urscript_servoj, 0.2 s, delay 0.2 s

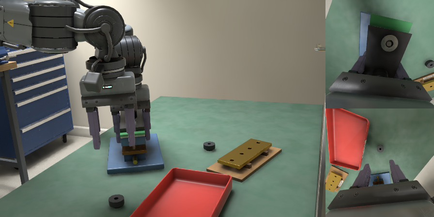R joints -35 -5 10 120 -21 -85 -79, 224 -262 988, 0 0 -100, -100 2 0, 54. L joints 4 3 -55 80 -26 -79 -11, 261 -56 914, 0 1 -100, 100 -1 0, 60. Torso joints 712. Base. Camera 258 -910 1237, 9 95 -29, 99 -11 -6
servoj([-0.6036, -0.0833, 0.1712, 2.0919, -0.3696, -1.4774, -1.3727]) # right
rq_move(109) # right
servoj([0.0736, 0.0467, -0.9559, 1.3914, -0.4454, -1.3834, -0.1914]) # left
rq_move(91) # left
set_torso([0.712])
set_base([0.000, 0.000, 0.0000])

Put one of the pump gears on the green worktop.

servoj([-0.6028, -0.0827, 0.1712, 2.0907, -0.3695, -1.4769, -1.3725]) # right
servoj([-0.0115, 0.0211, -0.8451, 1.5942, -0.5157, -1.5743, -0.2223]) # left
rq_move(118) # left
